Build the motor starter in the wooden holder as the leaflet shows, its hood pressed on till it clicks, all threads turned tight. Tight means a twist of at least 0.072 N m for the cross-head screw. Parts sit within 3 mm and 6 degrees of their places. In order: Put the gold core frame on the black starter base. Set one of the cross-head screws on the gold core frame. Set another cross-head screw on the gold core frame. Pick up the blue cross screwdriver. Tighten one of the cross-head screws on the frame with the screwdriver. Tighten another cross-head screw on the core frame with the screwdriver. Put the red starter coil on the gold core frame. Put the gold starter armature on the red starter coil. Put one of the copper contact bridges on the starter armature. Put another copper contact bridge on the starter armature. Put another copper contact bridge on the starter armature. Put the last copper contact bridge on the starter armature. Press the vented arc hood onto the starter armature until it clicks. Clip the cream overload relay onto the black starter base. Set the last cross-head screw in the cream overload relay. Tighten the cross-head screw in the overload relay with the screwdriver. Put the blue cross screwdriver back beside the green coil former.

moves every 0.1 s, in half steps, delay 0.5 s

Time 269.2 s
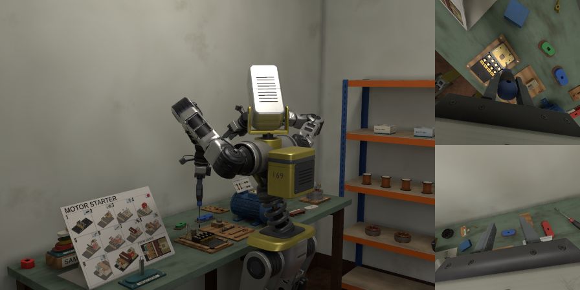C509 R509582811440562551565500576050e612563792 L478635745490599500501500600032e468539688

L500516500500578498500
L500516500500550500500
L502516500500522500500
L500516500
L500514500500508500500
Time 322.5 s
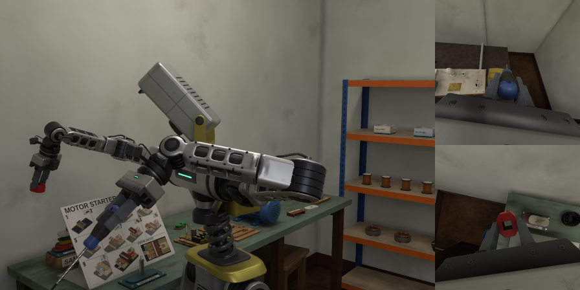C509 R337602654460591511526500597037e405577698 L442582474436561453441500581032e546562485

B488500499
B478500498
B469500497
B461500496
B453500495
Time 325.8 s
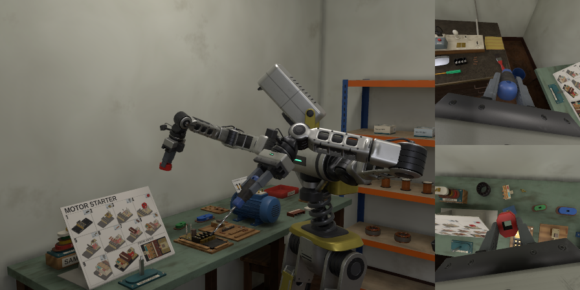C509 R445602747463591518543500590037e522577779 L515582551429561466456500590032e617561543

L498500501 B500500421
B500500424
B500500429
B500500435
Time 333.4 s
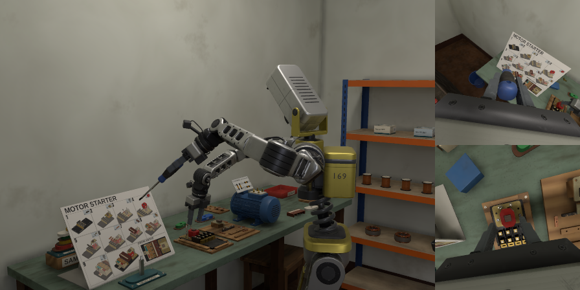C509 R473662738482597516566499575050e535586774 L461582620422561514518500598032e541562553

R528488537506500509497e529482535
R541482557511500515500
R546480566515500517497
R552484573516500516500
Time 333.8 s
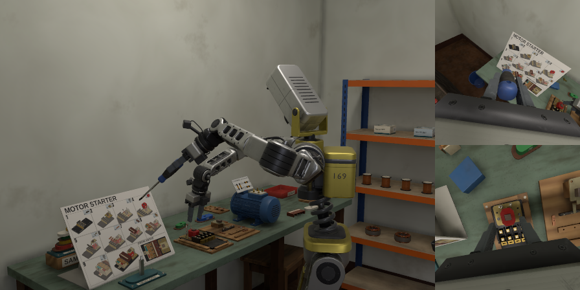C509 R473662738482597516566499575050e535586774 L461582621422561514518500598032e541562553

R554490574516500516497
R555498575516500519500
R554506574516500519500
R554514574515500517500e574508534
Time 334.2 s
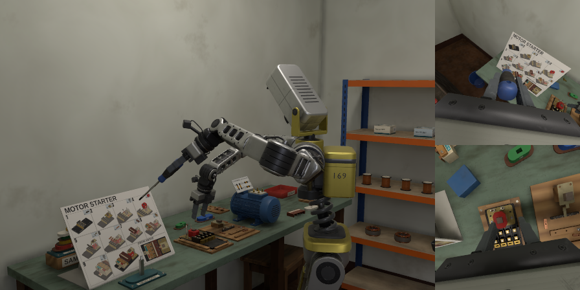C509 R480659747475594522566500576044e544582784 L461582621422561514518500598032e541562553

R551518570516500516500e570506529
R542516556513500514500
R530512541509500511500
R517508524505500506500
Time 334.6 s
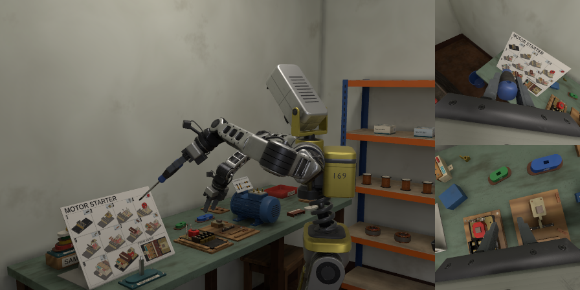C509 R491658763462587532565500576041e560583794 L461582620422561514518500598032e541562553

R508504513503500502500
R502502504
hold
hold
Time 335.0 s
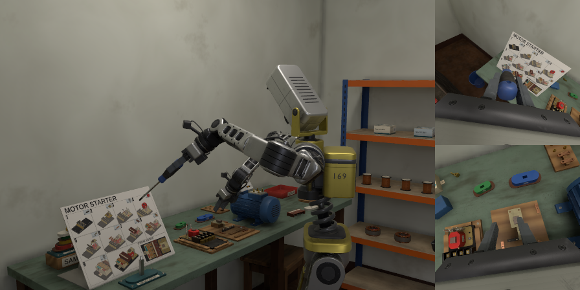C509 R501661776453579540565500576041e573584799 L461582620422561514518500598032e541562553

hold
hold
hold
R496516502
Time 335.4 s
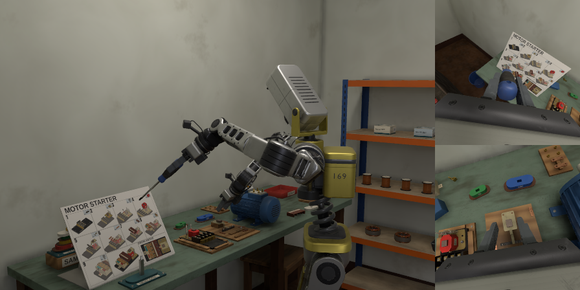C509 R503662778452577542565500576041e575585799 L461582620422561514518500598032e541562553

R491532506
R489544509
R487548508
R490542508
R494532505
R495522504e486502495
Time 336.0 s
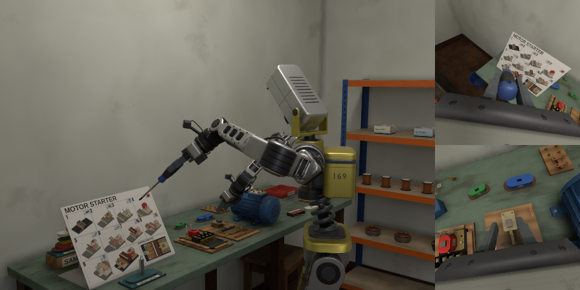C509 R501666779452577542565500576041e573586799 L461582620422561514518500598032e541562553

R496516502
hold
hold
hold
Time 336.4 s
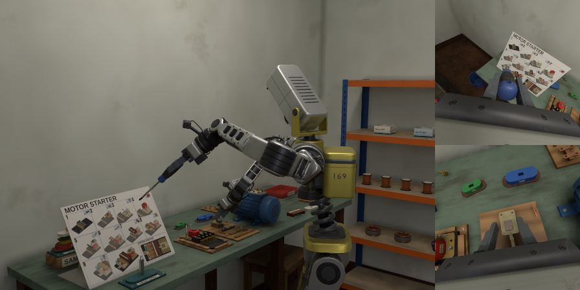C509 R499674780452577542565500576041e569589797 L461582621422561514518500598032e541562553

hold
hold
R500500500501500503460
hold
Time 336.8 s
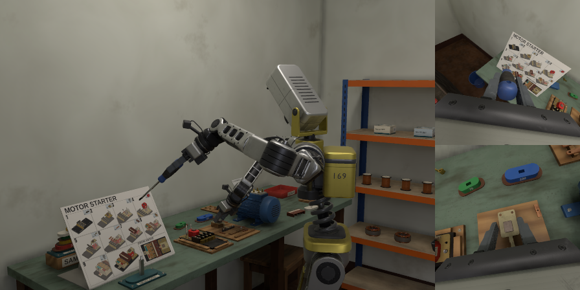C509 R499676781452577542565500576041e567589797 L461582620422561514518500598032e541562553

R502500501500500500500
hold
R500500500
hold
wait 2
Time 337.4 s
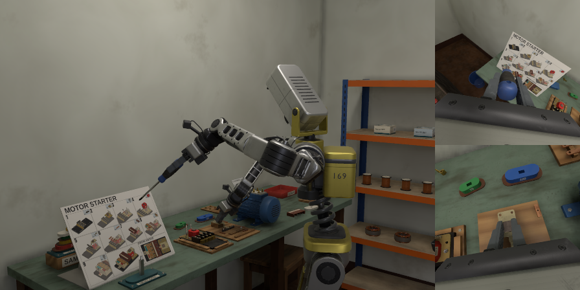C509 R499676781451577542565500576017e568590797 L461582620422561514518500598032e541562553

hold
R499500497
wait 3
R500486500
R498472499
R491460489
